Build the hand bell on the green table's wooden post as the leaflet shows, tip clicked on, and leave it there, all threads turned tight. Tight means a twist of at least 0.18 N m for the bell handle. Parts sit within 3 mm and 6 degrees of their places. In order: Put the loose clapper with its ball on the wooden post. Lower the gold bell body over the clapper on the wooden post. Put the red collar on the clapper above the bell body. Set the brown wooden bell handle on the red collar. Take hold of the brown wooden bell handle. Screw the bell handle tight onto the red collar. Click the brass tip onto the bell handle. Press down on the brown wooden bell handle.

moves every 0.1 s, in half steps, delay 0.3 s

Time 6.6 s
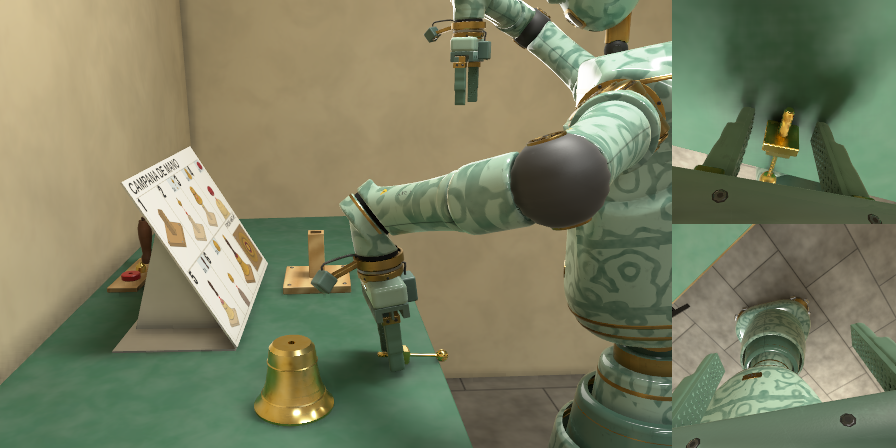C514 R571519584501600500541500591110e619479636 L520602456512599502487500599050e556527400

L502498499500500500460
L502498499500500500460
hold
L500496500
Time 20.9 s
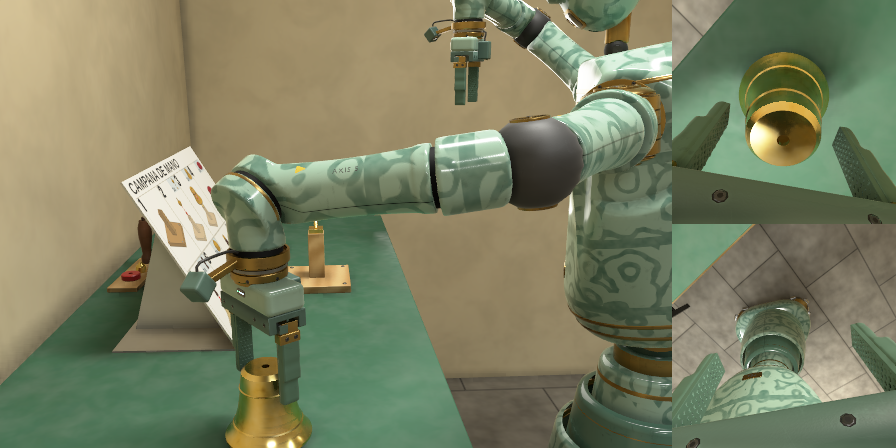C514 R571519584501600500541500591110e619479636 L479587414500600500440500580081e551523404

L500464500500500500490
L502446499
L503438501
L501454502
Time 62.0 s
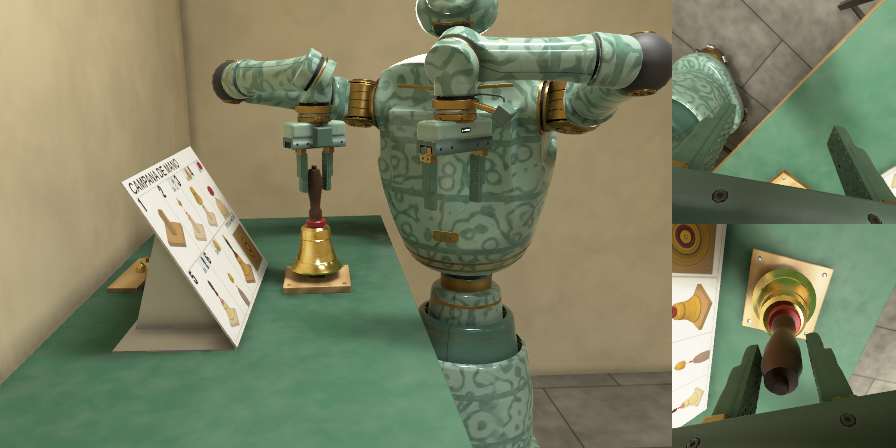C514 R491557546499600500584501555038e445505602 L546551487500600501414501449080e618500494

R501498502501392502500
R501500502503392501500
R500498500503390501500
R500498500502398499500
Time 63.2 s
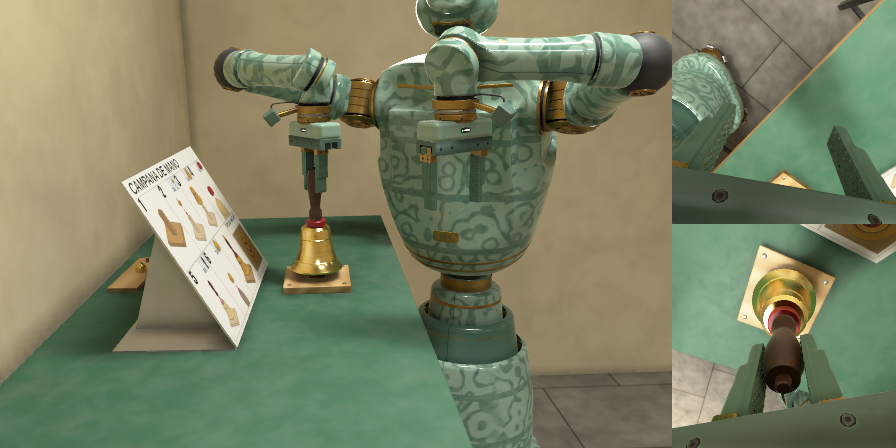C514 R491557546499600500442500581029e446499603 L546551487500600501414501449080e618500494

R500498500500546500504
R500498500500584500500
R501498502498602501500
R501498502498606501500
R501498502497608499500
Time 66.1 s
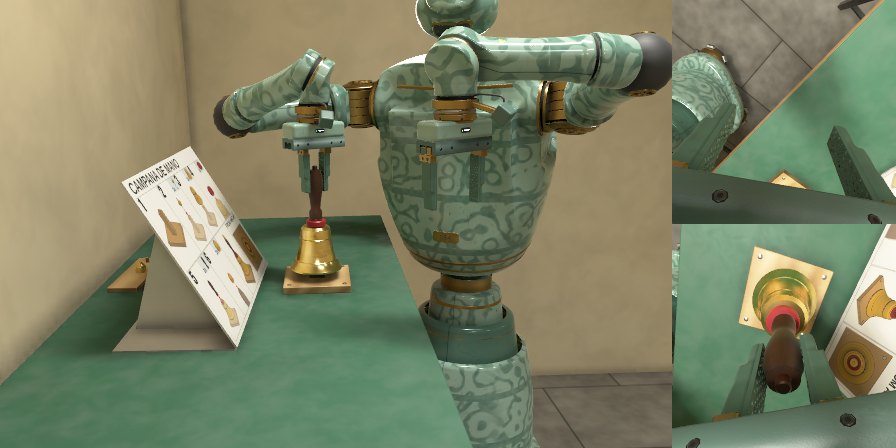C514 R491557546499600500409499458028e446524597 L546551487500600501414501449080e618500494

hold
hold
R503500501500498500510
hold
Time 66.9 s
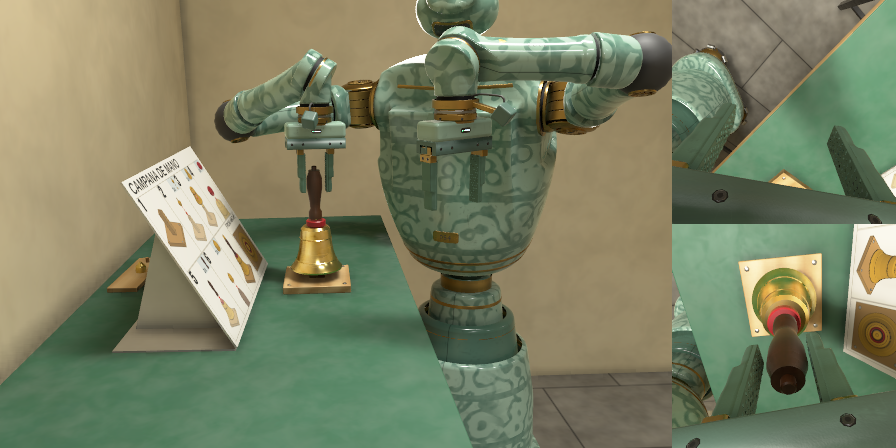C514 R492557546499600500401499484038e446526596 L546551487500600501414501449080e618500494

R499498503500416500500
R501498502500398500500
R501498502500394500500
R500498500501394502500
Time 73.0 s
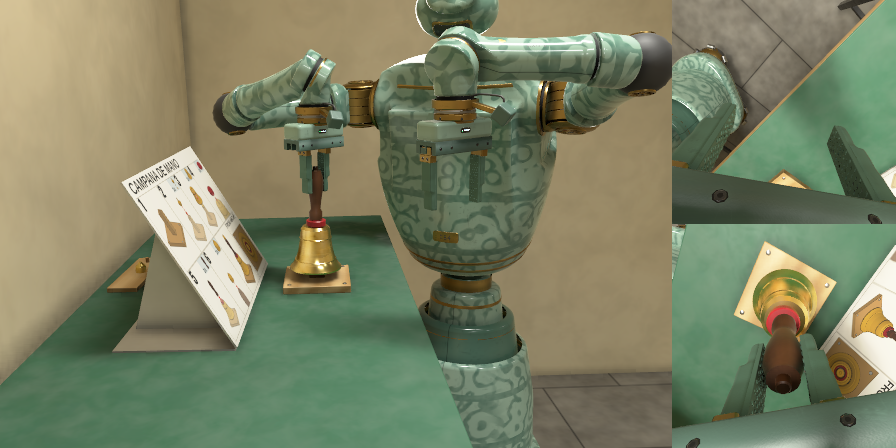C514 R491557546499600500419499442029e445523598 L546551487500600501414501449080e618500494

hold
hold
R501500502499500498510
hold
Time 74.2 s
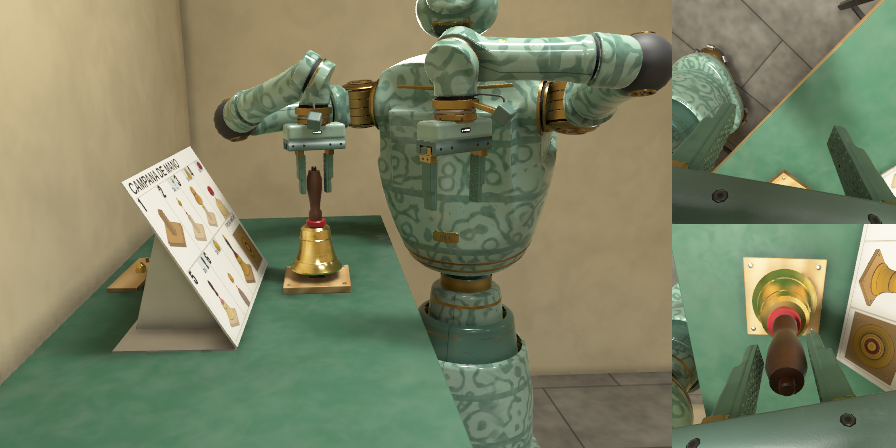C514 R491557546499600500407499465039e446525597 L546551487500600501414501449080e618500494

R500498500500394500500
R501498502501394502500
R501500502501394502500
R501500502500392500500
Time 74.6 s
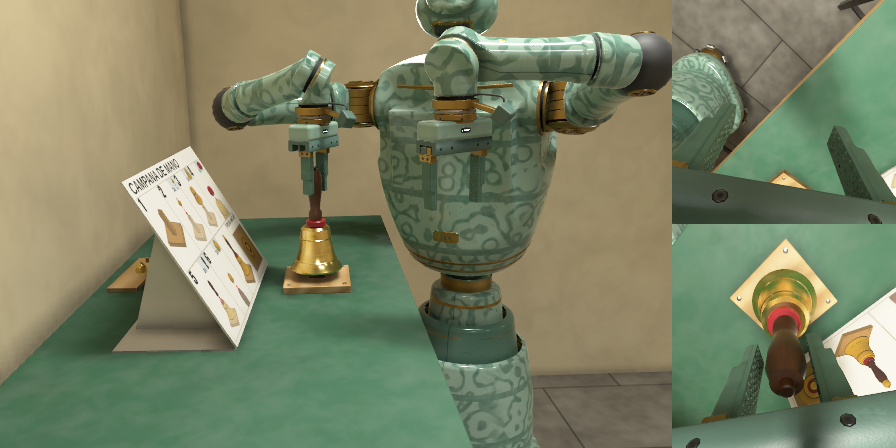C514 R491557546499600500460500408039e445519599 L546551487500600501414501449080e618500494

R500498500502392499500
R500498500502394499500
R500498500500394500500
R501498502500394500500
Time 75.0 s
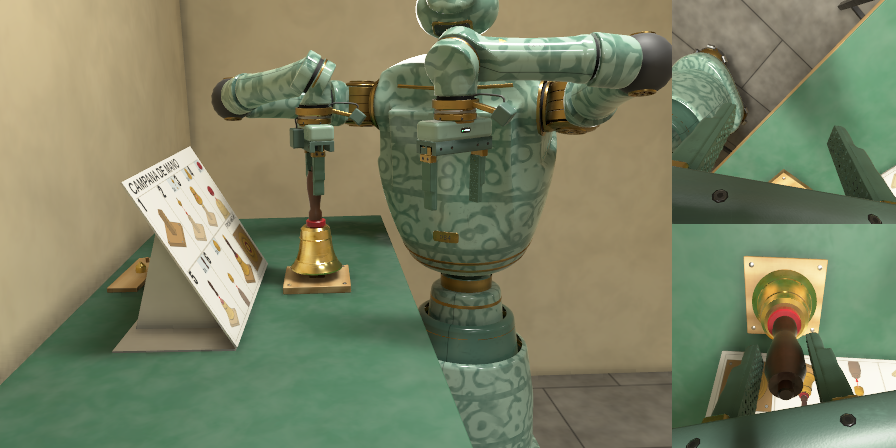C514 R491557546499600500538500407039e445514600 L546551487500600501414501449080e618500494

R501498502501392502500
R500498500501392502500
R501498502500394500500
R501498502502394499500
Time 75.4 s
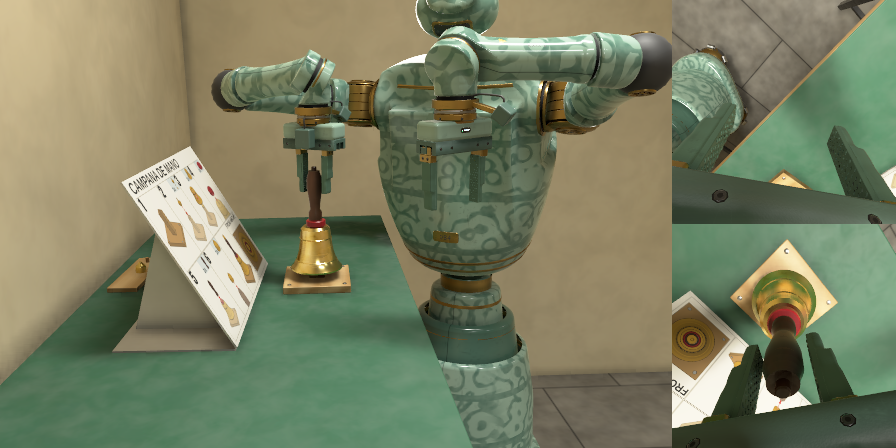C514 R491557546499600500592501462039e445510601 L546551487500600501414501449080e618500494

R501500502503392501500
R502500499500392500500
R502498499500392500500
R501498502500394500500
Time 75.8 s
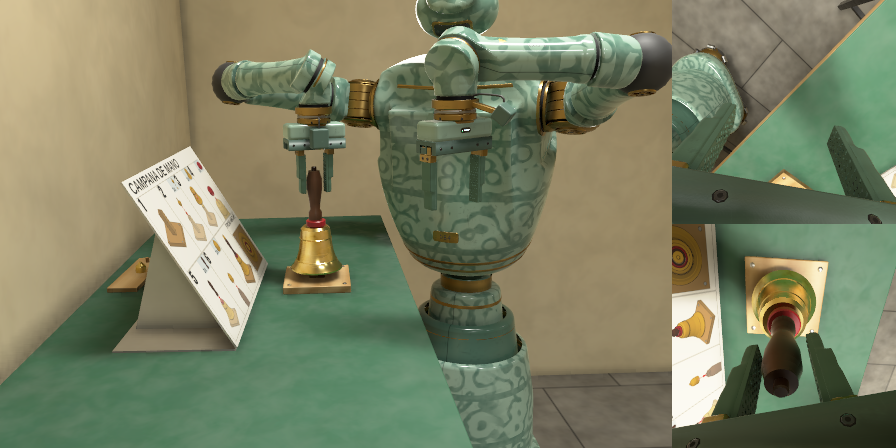C514 R491557546499600501592501539039e445506602 L546551487500600501414501449080e618500494

R501498502501394502500
R500500500503392501500
R500498500503392501500
R500498500502394499500
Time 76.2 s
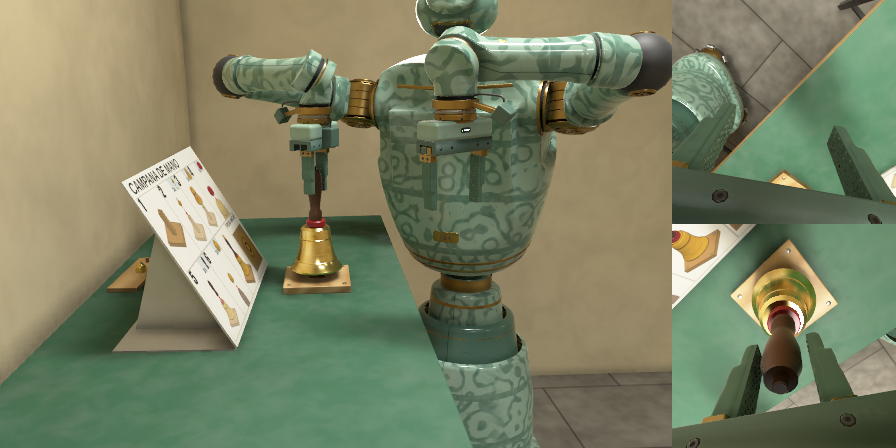C514 R491557546499600500536501593039e446502602 L546551487500600501414501449080e618500494

R501500502502400499500
R501498502500436500500
R501498502
hold
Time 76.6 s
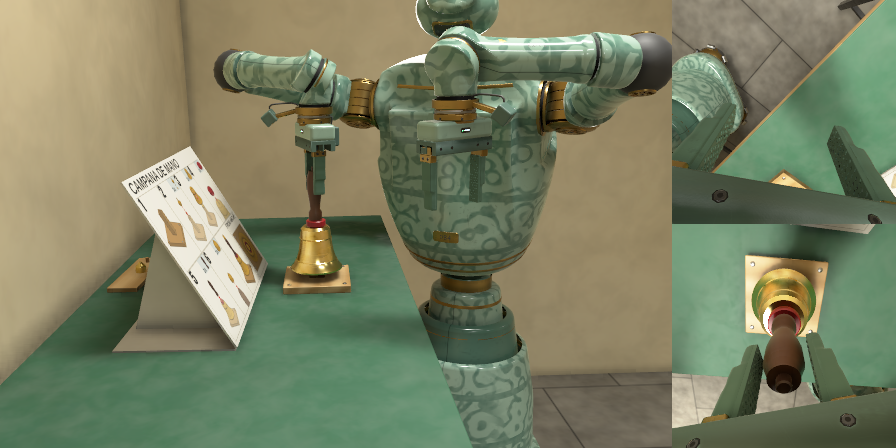C514 R491557546499600500459499591039e446499602 L546551487500600501414501449080e618500494

R500500500500500500485
hold
hold
hold
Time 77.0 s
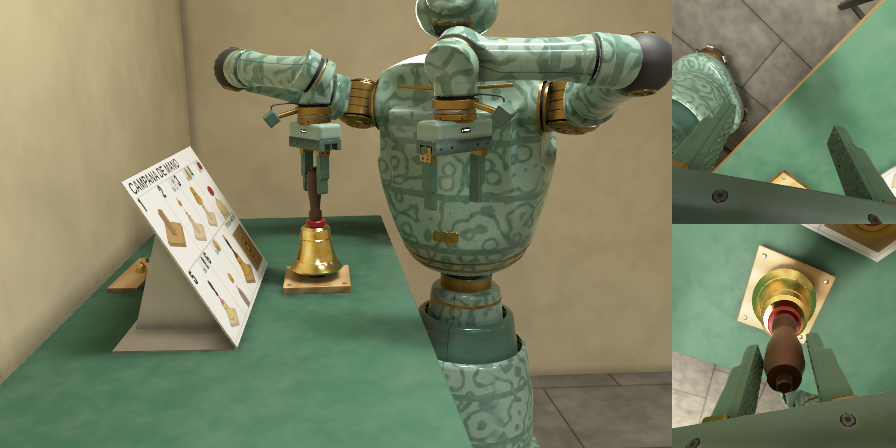C514 R491557546499600500443500582039e447498603 L546551487500600501414501449080e618500494

R501500502500508500500
R501500502500544500493
R501500502500584500504
R501500502500604500500
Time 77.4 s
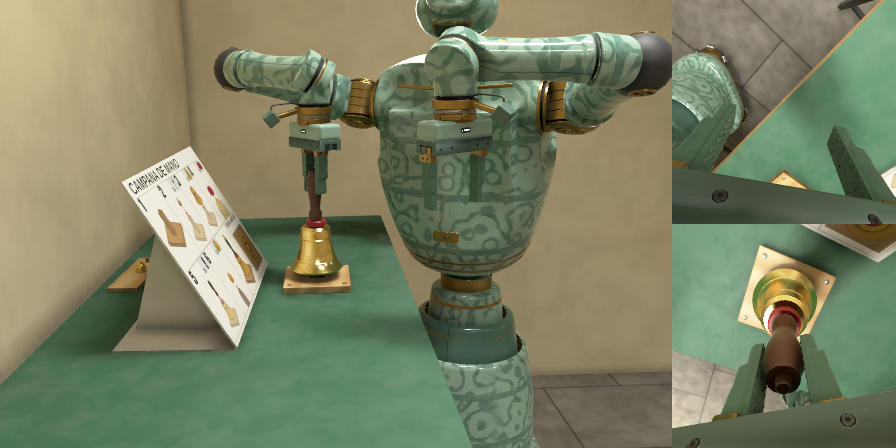C514 R491557546500600500443500582029e447499603 L546551487500600501414501449080e618500494

R501500502500608500500
R501500502500608500500
R501500502498606501500
R501500502497606499500
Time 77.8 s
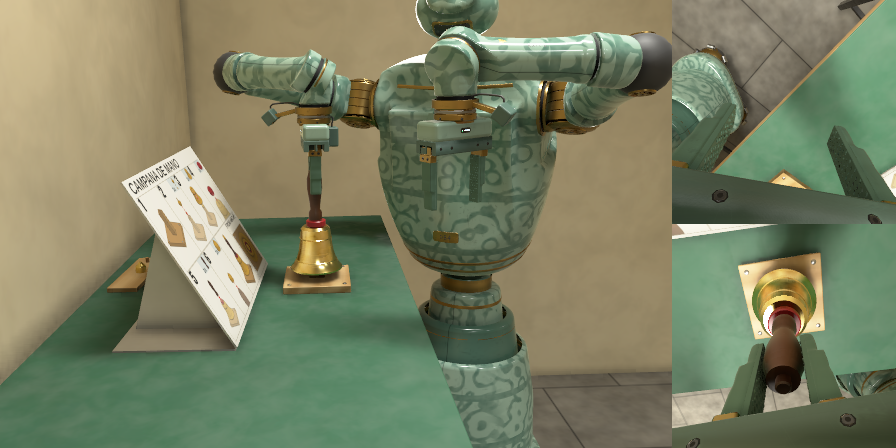C514 R491557546499600500500500600028e446500602 L546551487500600501414501449080e618500494

R501500502497608499500
R501500502499608498500
R501500502499606498500
R503500501498606501500
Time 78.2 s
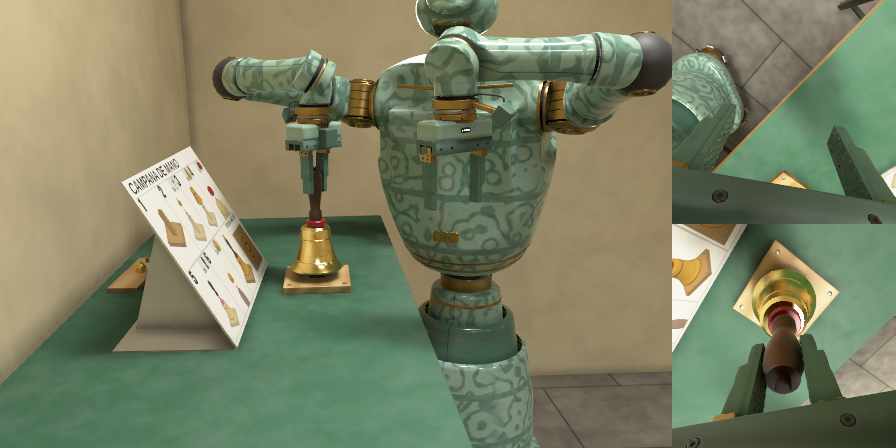C514 R491557546499600500572501570028e446503602 L546551487500600501414501449080e618500494

R503500501498608501500
R501500502499608498500
R501500502499608498500
R501500502497608499500
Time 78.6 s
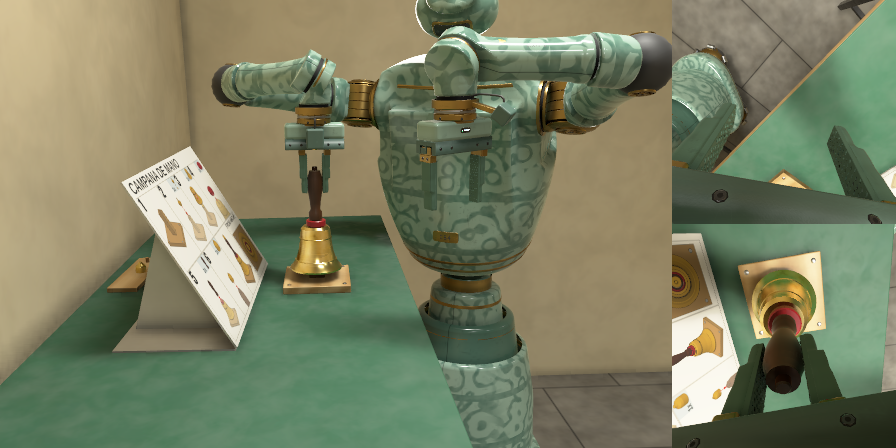C514 R491557546499600500600501498028e445507601 L546551487500600501414501449080e618500494

R503500501498606501500
R503500501498606501500
R503500501499608498500
R501502502499608498500
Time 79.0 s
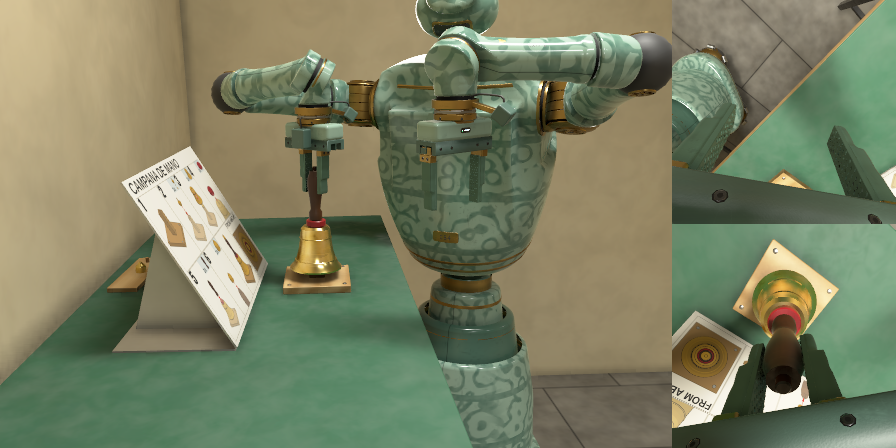C514 R491557546499600500568501427028e445511601 L546551487500600501414501449080e618500494

R501502502497606499500
R501502502498606501500
R503502501500608500500
R503502501499608498500
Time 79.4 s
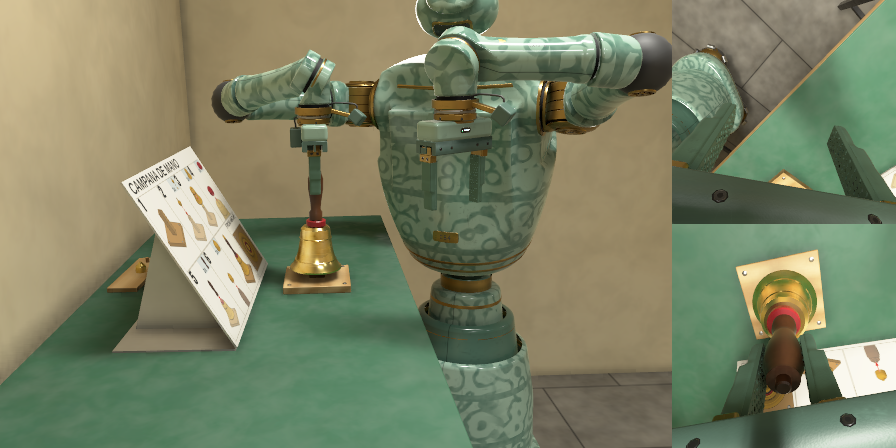C514 R491557546499600500495500400028e445516599 L546551487500600501414501449080e618500494

R501502502497606499500e504534494
R501502502499606498500
R503502501499600498500
R503502501499564498500
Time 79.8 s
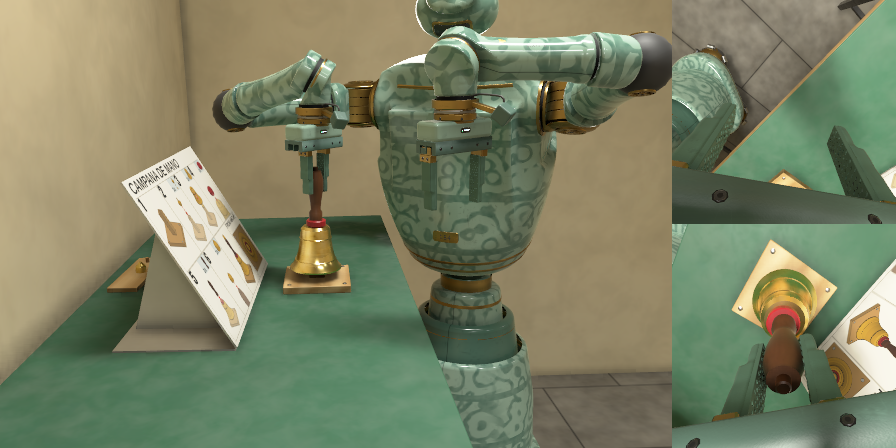C514 R491557546499600500425499433028e445520598 L546551487500600501414501449080e618500494

hold
hold
hold
R503500501500498500510
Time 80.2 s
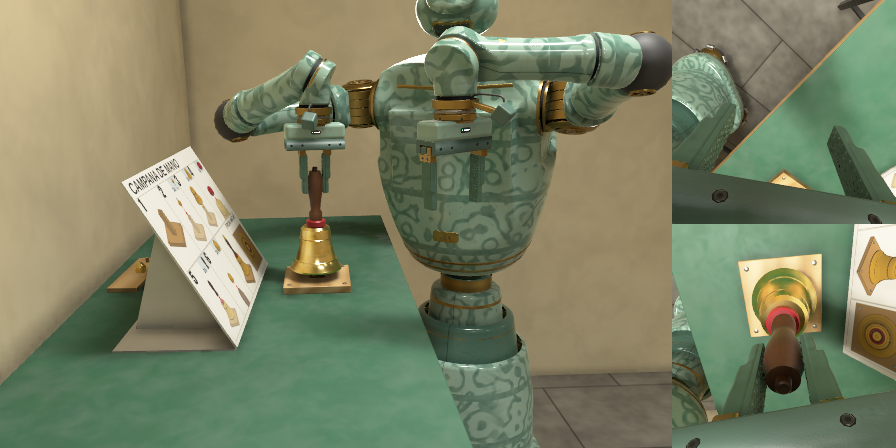C514 R491557546499600500401499485028e446526597 L546551487500600501414501449080e618500494

hold
hold
R500500500
R500500500500476500500
R500500500500436500500
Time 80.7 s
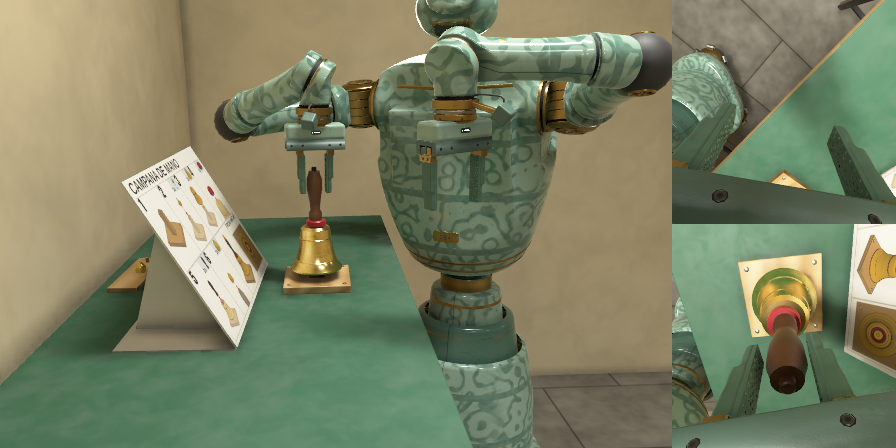C514 R491558546499600500401499485038e446526597 L546551487500600501414501449080e618500494

R501498502500406500500
R501498502500396500500
R501498502503394501500
R500498500503394501500
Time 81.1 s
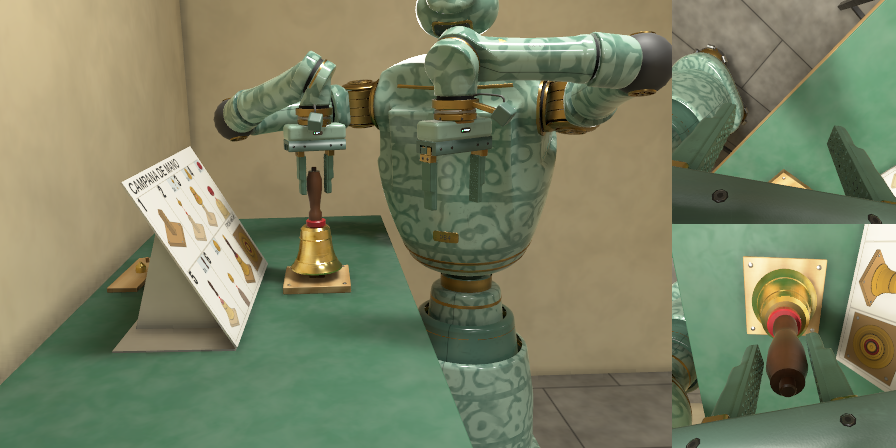C514 R491558546499600500407499464038e446525597 L546551487500600501414501449080e618500494

R500498500500396500500
R500498500500396500500
R501498502500396500500
R501498502502394499500
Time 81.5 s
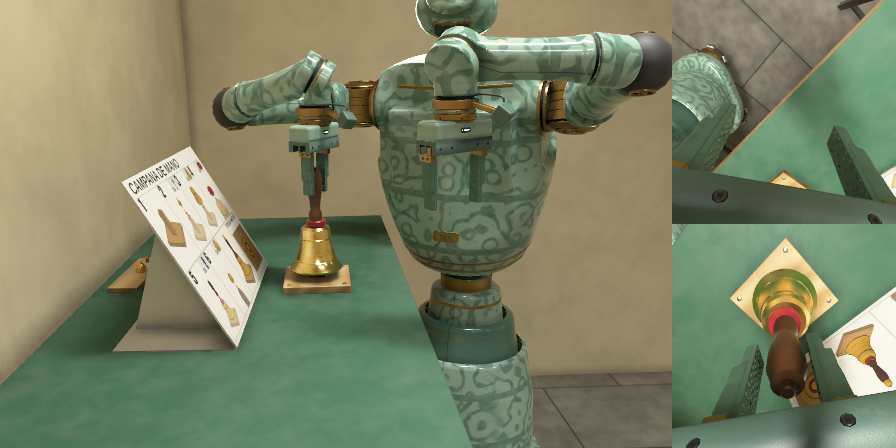C514 R491558546499600501459500409038e445519599 L546551487500600501414501449080e618500494

R501500502502394499500
R500498500500396500500
R500498500500396500500
R501498502501394502500
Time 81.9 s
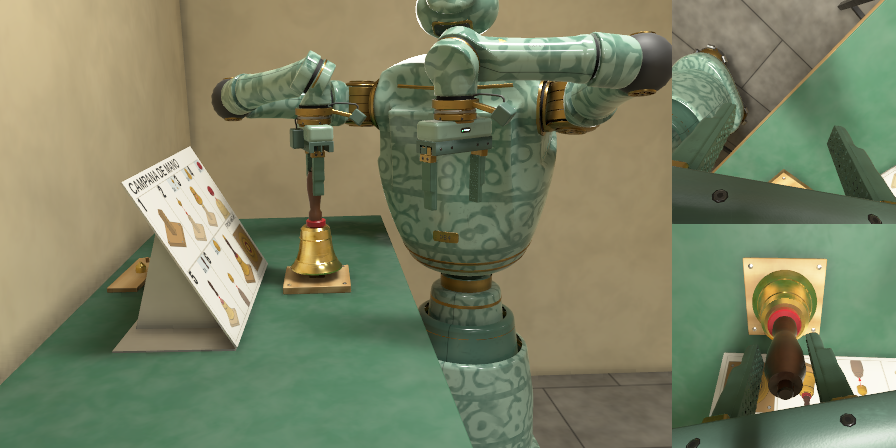C514 R491558546500600500535501406038e445514600 L546551487500600501414501449080e618500494

R501498502501394502500
R500500500500394500500
R500500500502396499500
R501498502502396499500
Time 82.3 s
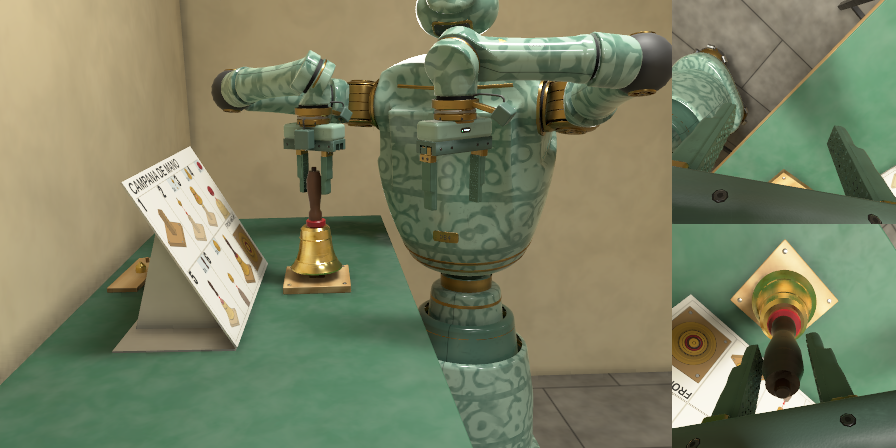C514 R491558546499600501591501458038e445509601 L546551487500600501414501449080e618500494

R501498502500394500500
R501498502500394500500
R500498500501396502500
R500500500501396502500
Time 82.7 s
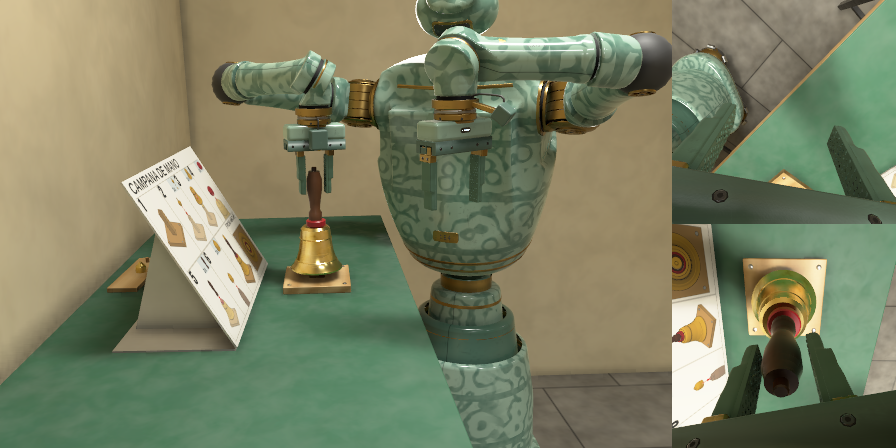C514 R491558546499600501594500534038e445506601 L546551487500600501414501449080e618500494

R500500500502394499500
R501498502502394499500
R501498502501396502500
R503498501501396502500
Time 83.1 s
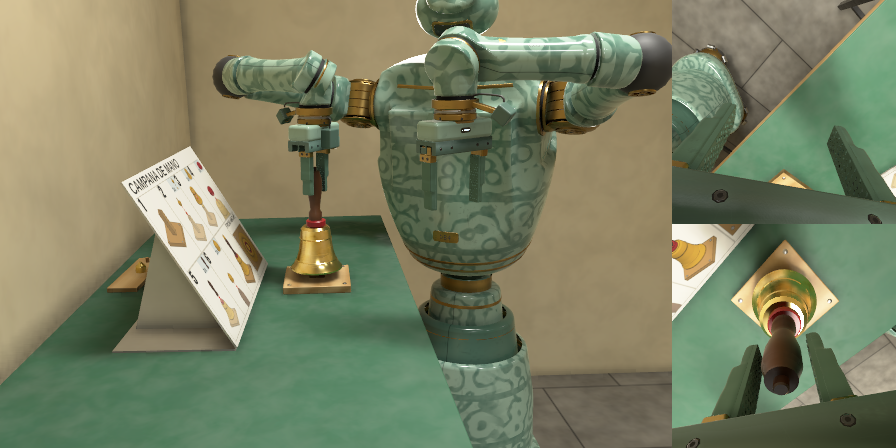C514 R491558546499600500543501590038e446502602 L546551487500600501414501449080e618500494

R501500502503394501500
R500498500502394499500
R500498500502418499500
R500498500500460500500
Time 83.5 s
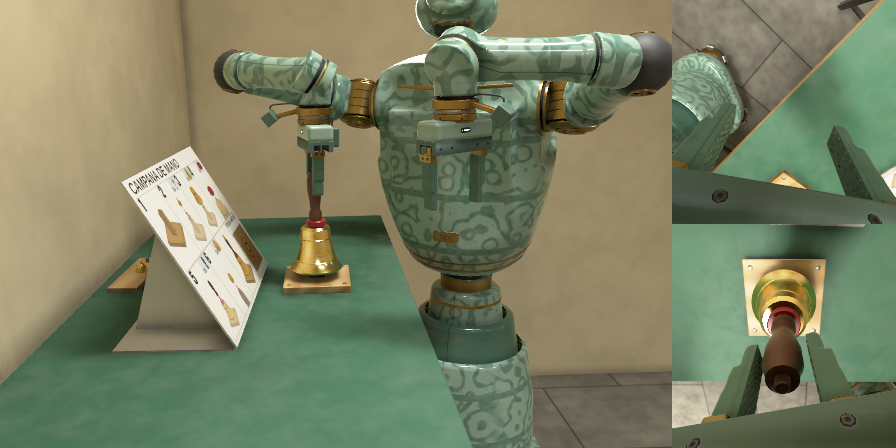C514 R491558546499600500467500594038e446499602 L546551487500600501414501449080e618500494

hold
R501500502
R501500502500500500485
hold
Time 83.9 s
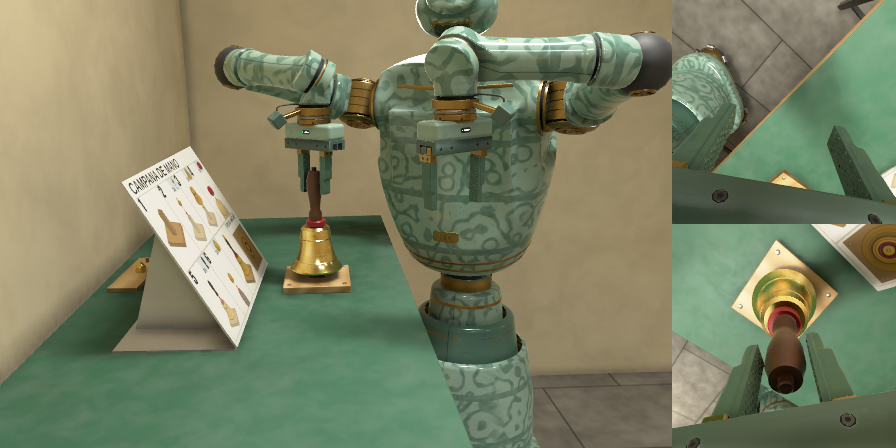C514 R491558546499600500421499561038e447497603 L546551487500600501414501449080e618500494

hold
hold
R501498502500526500500
R501498502500570500493
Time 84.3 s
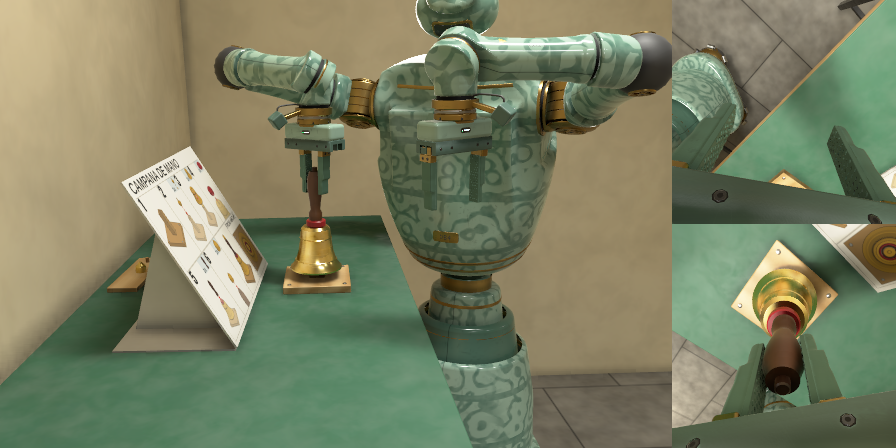C514 R491558546499600500421499561028e447498603 L546551487500600501414501449080e618500494

R501498502500600500504
R501498502500610500500
R501500502500612500500
R501500502500612500500
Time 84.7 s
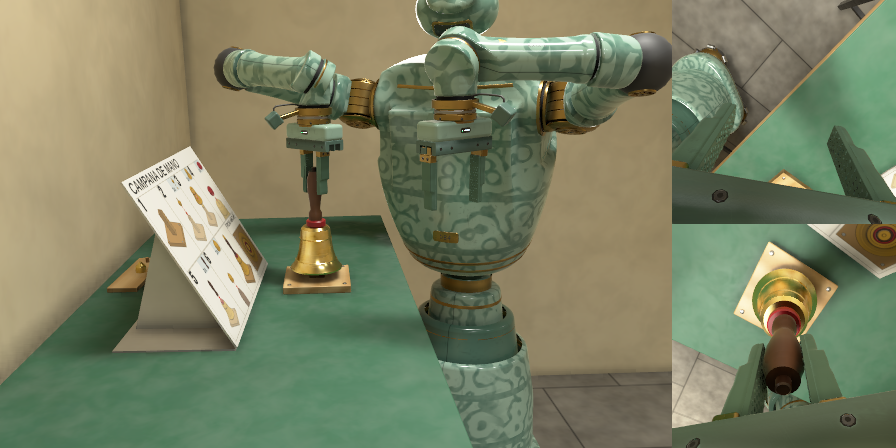C514 R491558546499600500437500578028e446498603 L546551487500600501414501449080e618500494

R501500502498612501500
R501500502498612501500
R501500502499612498500
R501500502499612498500
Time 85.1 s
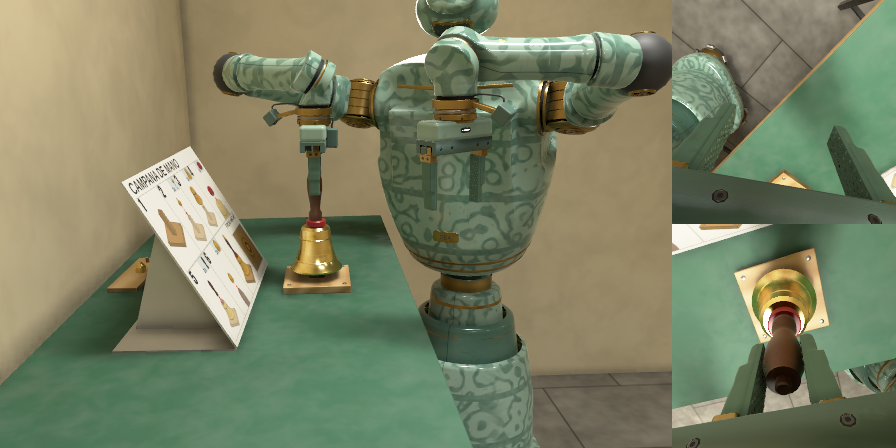C514 R491558546499600500514500599029e446501602 L546551487500600501414501449080e618500494

R501500502497612499500
R504500503498612501500
R503500501499612498500
R501500502499612498500
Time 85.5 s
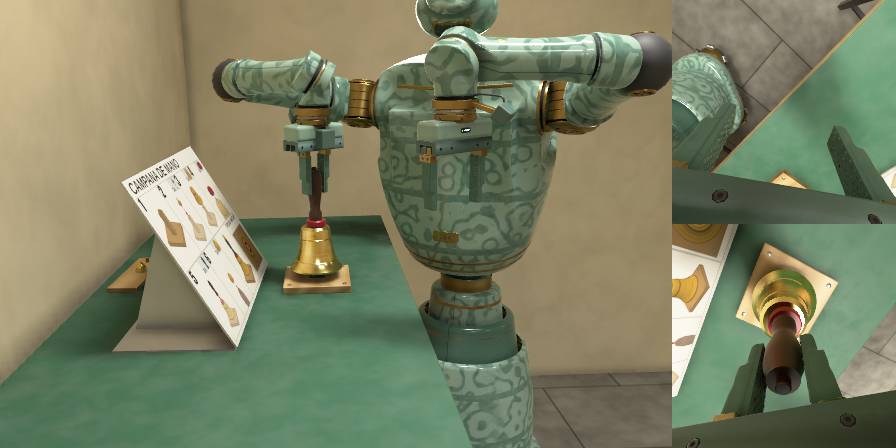C514 R491558546499600500583500556029e445505602 L546551487500600501414501449080e618500494

R501500502497612499500
R504500503498612501500
R503500501499612498500
R501500502499612498500
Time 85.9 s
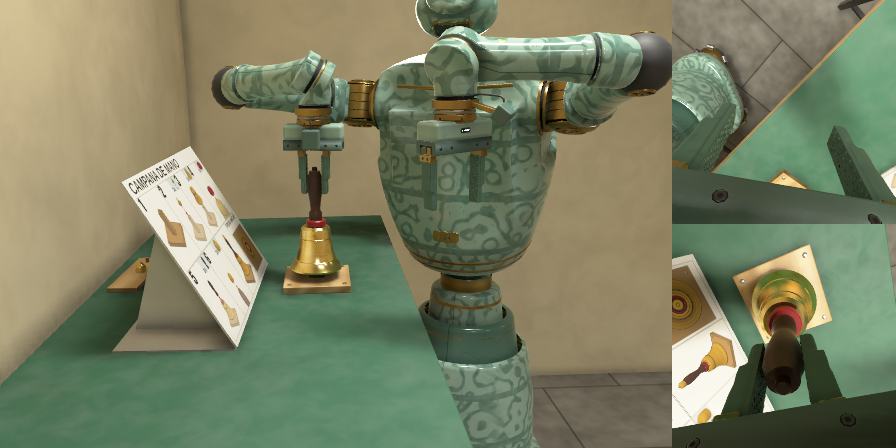C514 R491558546499600500597501477029e445509601 L546551487500600501414501449080e618500494

R501500502497612499500
R503500501498612501500
R503500501500612500500
R503500501499612498500
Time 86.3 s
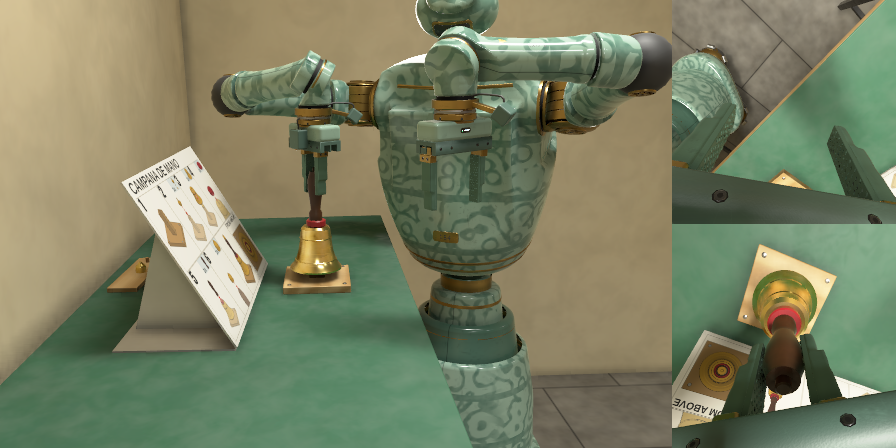C514 R491558546499600500548501413029e445513600 L546551487500600501414501449080e618500494

R501500502497612499500
R501500502497612499500
R503500501499596498500
R501500502500568500500
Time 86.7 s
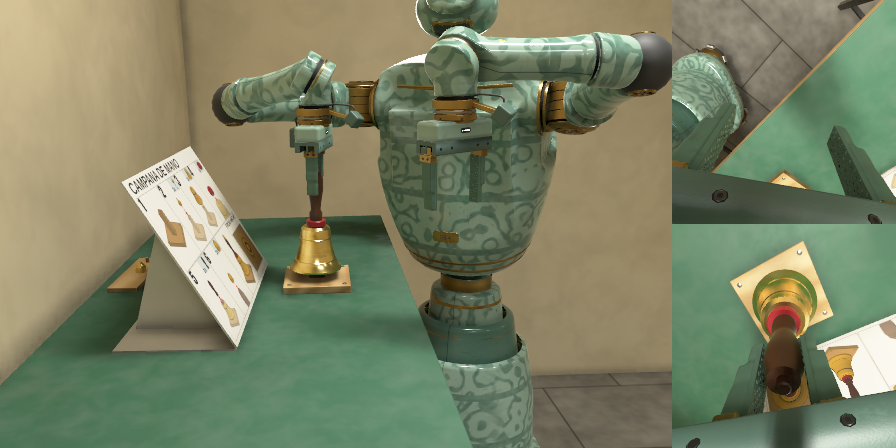C514 R491558546499600500468500405029e445518599 L546551487500600501414501449080e618500494

R501500502500542500500
R501500502500524500500
R501500502500514500500
R502500504500508500500
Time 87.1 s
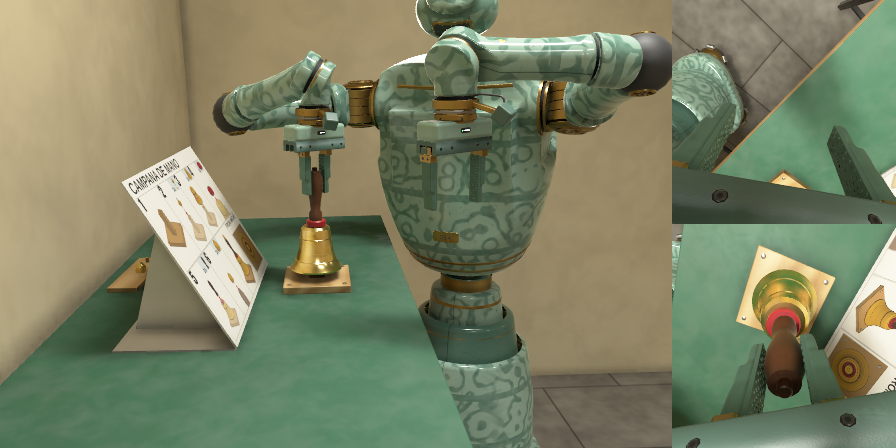C514 R491558546499600500416499445029e445522598 L546551487500600501414501449080e618500494

hold
hold
R501500502500502500518
hold
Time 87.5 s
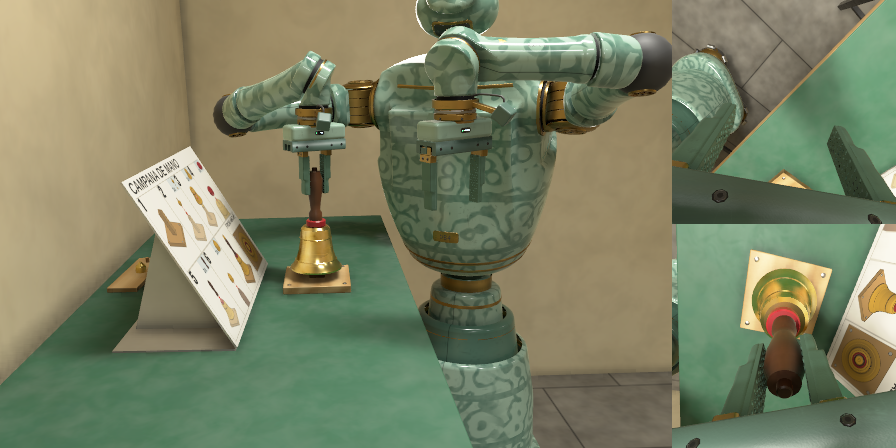C514 R491558546499600500411499455029e445523598 L546551487500600501414501449080e618500494

hold
R501500502500500500500
hold
hold
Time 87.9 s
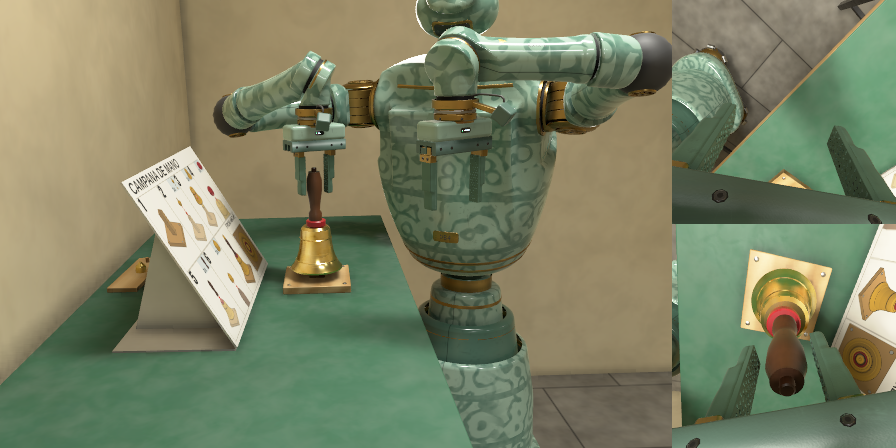C514 R491558546499600500410499456046e445523598 L546551487500600501414501449080e618500494

hold
R500498500500500500460
R500498500500500500460
R503498501500500500460
hold
R501500502500508500500
R500500500500522500500
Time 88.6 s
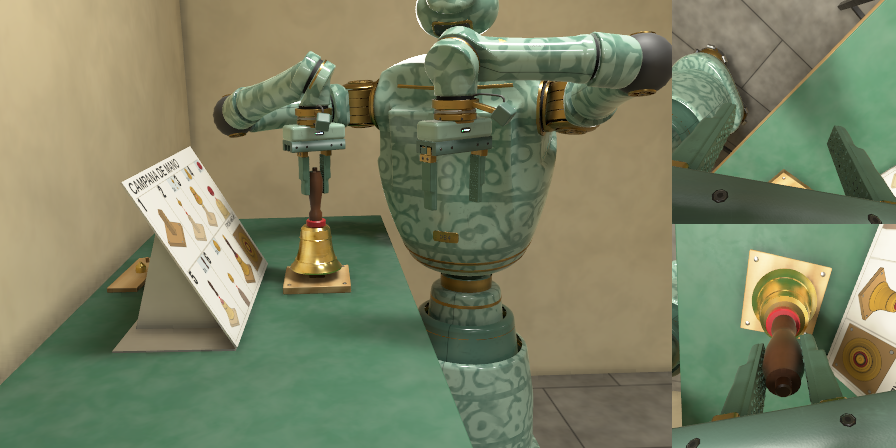C514 R491558546499600500410499456028e445523598 L546551487500600501414501449080e618500494

R500500500500530500500
R502500499500530500500
R501500502500526500500
R501500502499520498500
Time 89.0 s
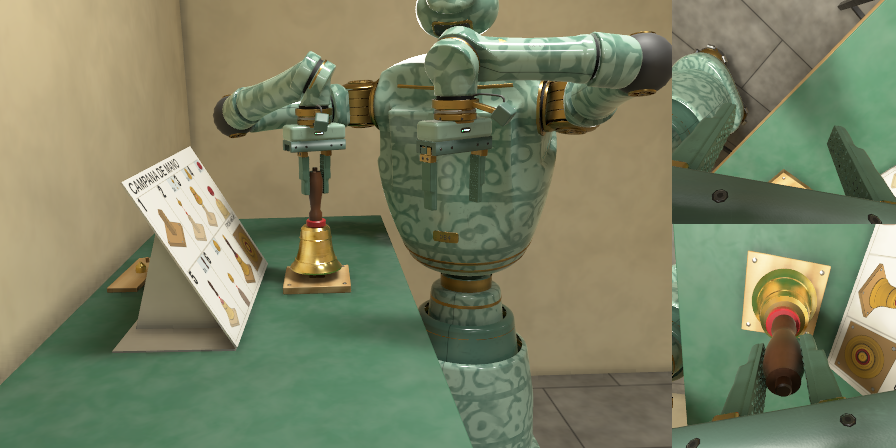C514 R491558546499600500408499462028e445524598 L546551487500600501414501449080e618500494

hold
R501500502500506500500
hold
hold
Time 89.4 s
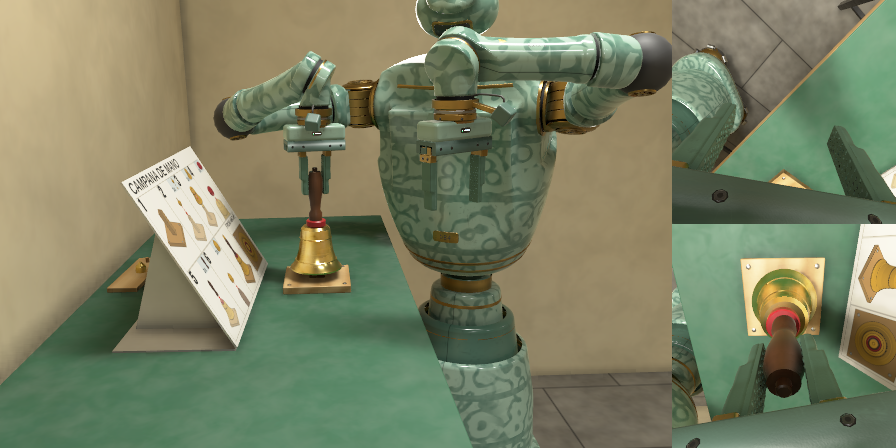C514 R491558546499600500403499478029e446525597 L546551487500600501414501449080e618500494

R501500502500504500518
hold
hold
hold
R500484500
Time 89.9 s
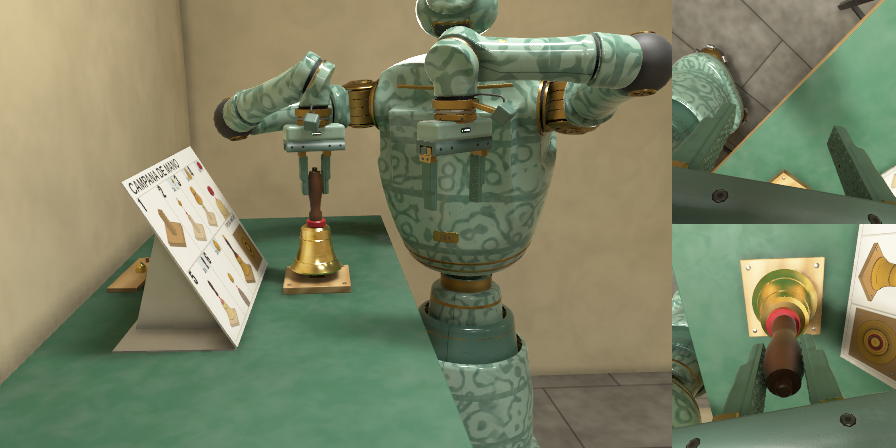C514 R491558546499600500402499479028e446525597 L546551487500600501414501449080e618500494

R501462502
R503440501
R503428501
R488432503
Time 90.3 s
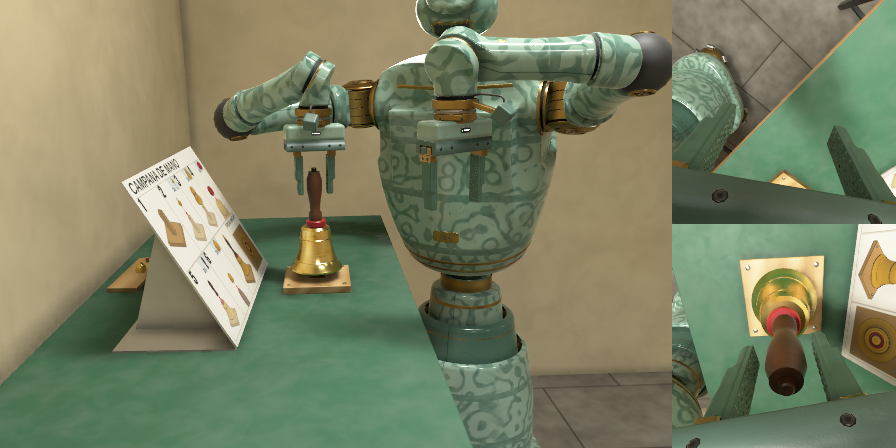C514 R491557546499600500402499480046e446524597 L546551487500600501414501449080e618500494

R466446508
R439456512500502500500
R416460515
R403464516500502500494
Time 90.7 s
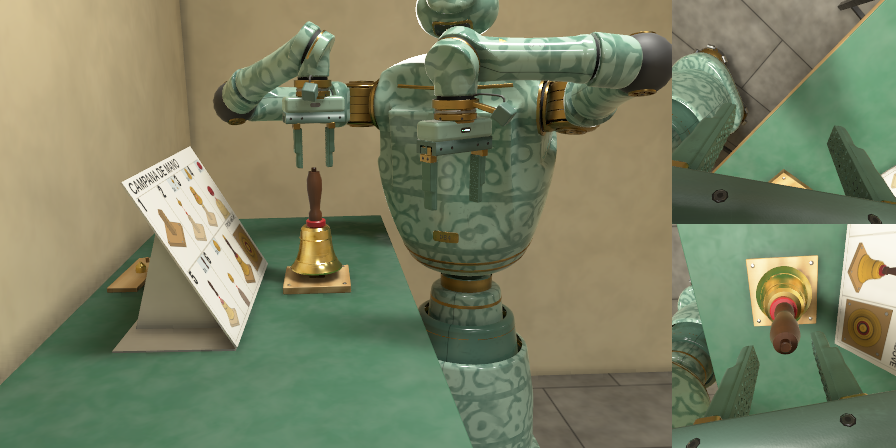C514 R490543546499600500402499480046e446515597 L546551487500600501414501449080e618500494

R399470516500504500500
R396474515
R394476516501504502500e494470547
R394480516501506502500e501468544
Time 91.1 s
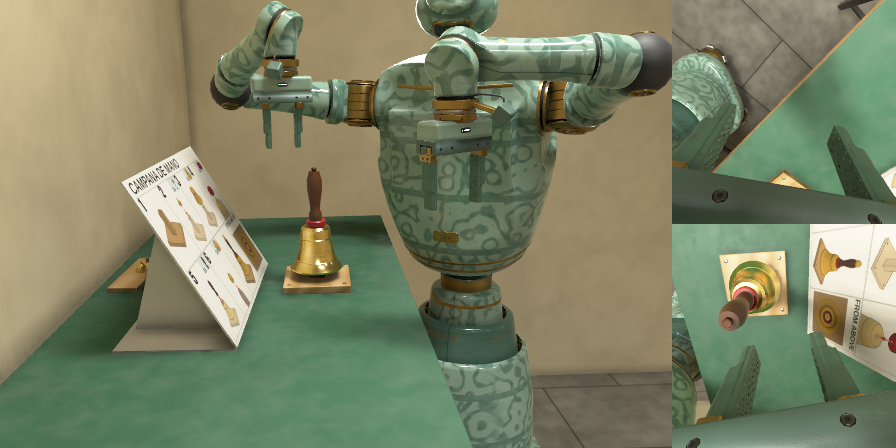C514 R474535549500600500402500481040e443508608 L546551487500600501414501449080e618500494

R395484513499506503500e502472532
R393490514499506503500
R393494513501506502500
R393498513
